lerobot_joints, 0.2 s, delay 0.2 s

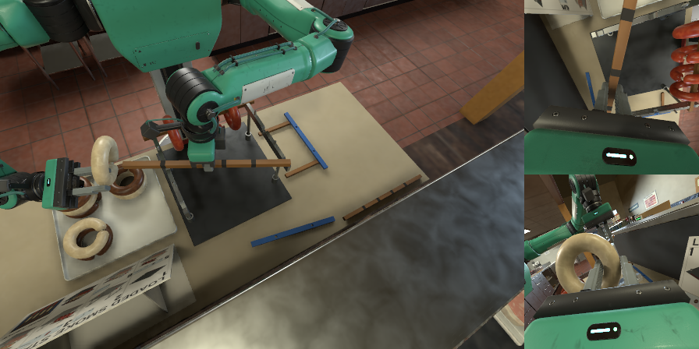R joints 84 84 -111 115 27 47 58, 500 -288 322, 36 92 15, 92 -32 -23, 32. L joints 93 10 -81 87 92 -99 -36, 569 -59 340, 1 0 -100, -91 41 -1, 13. Torso joints 683. Base. Camera 885 -121 864, -39 27 -88, 45 89 7
{"right_j1.pos": 84.1, "right_j2.pos": 83.9, "right_j3.pos": -111.4, "right_j4.pos": 114.5, "right_j5.pos": 27.1, "right_j6.pos": 47.5, "right_j7.pos": 58.5, "right_grip.pos": 29, "left_j1.pos": 93.2, "left_j2.pos": 9.5, "left_j3.pos": -81.1, "left_j4.pos": 87.0, "left_j5.pos": 92.1, "left_j6.pos": -99.1, "left_j7.pos": -36.1, "left_grip.pos": 12, "t1.pos": 683.3, "forward.pos": 0.0, "left.pos": 0.0, "turn_left.pos": 0.0}

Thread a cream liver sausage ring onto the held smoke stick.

{"right_j1.pos": 76.7, "right_j2.pos": 78.2, "right_j3.pos": -110.6, "right_j4.pos": 111.1, "right_j5.pos": 43.1, "right_j6.pos": 56.4, "right_j7.pos": 44.0, "right_grip.pos": 0, "left_j1.pos": 93.2, "left_j2.pos": 9.6, "left_j3.pos": -81.0, "left_j4.pos": 87.1, "left_j5.pos": 92.1, "left_j6.pos": -99.1, "left_j7.pos": -36.0, "left_grip.pos": 0, "t1.pos": 683.5, "forward.pos": -0.1, "left.pos": 0.1, "turn_left.pos": 0.0}
